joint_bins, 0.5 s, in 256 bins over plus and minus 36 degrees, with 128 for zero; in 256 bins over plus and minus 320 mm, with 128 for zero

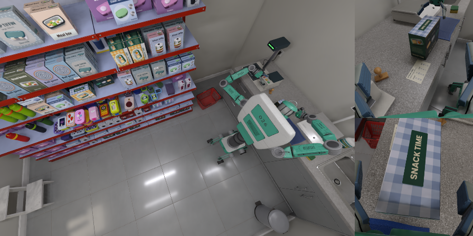R joints 130 21 52 102 7 -27 103, 478 48 168, 0 83 -56, 100 0 -1, 116. L joints 134 107 83 116 -34 -69 148, 344 442 298, 48 -84 -25, -84 -52 13, 116. Torso joints 263. Base. Camera -948 -124 1529, 13 37 -92, 93 -36 -1

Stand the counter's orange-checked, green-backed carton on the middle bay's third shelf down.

112 108 133 118 132 143 124 255 128 128 128 128 128 128 128 255 128 128 128 128
